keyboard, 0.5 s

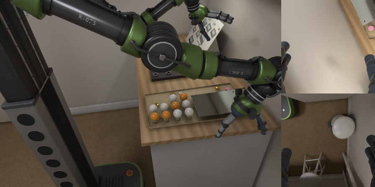R 271 580 494, 0 100 0, 100 0 6, 126, tips 0 -75 146, 12 74 147, -12 74 147. L 312 407 963, 73 63 -27, -45 74 50, 126, tips 0 75 145, 12 -74 147, -12 -74 147. Base. Camera 1594, -7 61 79, 99 12 0

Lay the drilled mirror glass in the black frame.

R> s1 L> d1 s1 B 5 -13 0.5
